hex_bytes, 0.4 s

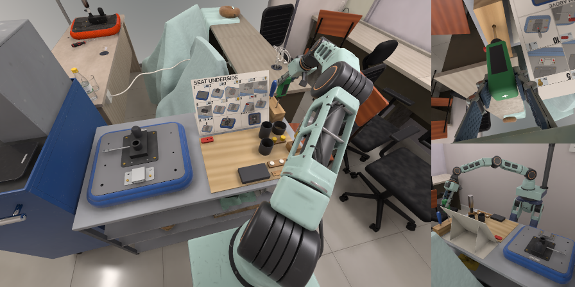R 358 535 841, -13 82 55, -97 0 -24, 41. Base. Camera 774, 0 78 62, 100 0 0

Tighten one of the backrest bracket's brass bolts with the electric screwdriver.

73E7FC6EE800800800C56800800800
